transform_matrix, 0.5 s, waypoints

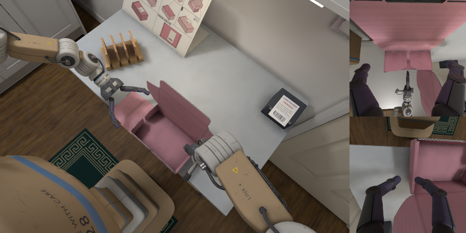R 407 -120 937, 5 11 -99, -1 99 10, 30, tips 0 -23 146, 0 23 147. L 392 183 892, 6 -83 -56, 100 8 0, 126, tips 0 90 136, 0 -90 136. Base. Camera 256 -121 1670, 27 20 -94, 67 -74 4
right matrix: -0.999 -0.007 0.050 0.407 -0.002 0.994 0.105 -0.120 -0.051 0.105 -0.993 0.937; gripper: 0.030; thumb: 0.000 -0.023 0.146; index: 0.000 0.023 0.147
left matrix: -0.040 0.997 0.064 0.392 0.559 0.075 -0.826 0.183 -0.828 0.003 -0.560 0.892; gripper: 0.126; thumb: 0.000 0.090 0.136; index: 0.000 -0.090 0.136
base: 0.000 0.000 0.000

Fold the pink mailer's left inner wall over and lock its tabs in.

right matrix: -0.991 -0.015 0.130 0.405 -0.003 0.996 0.088 -0.081 -0.130 0.087 -0.988 0.940; gripper: 0.050; thumb: 0.000 -0.035 0.146; index: 0.000 0.035 0.147
left matrix: -0.058 0.992 0.115 0.374 0.572 0.127 -0.810 0.188 -0.818 0.018 -0.575 0.891; thumb: 0.000 0.079 0.144; index: 0.000 -0.079 0.144
base: 0.000 0.001 0.000
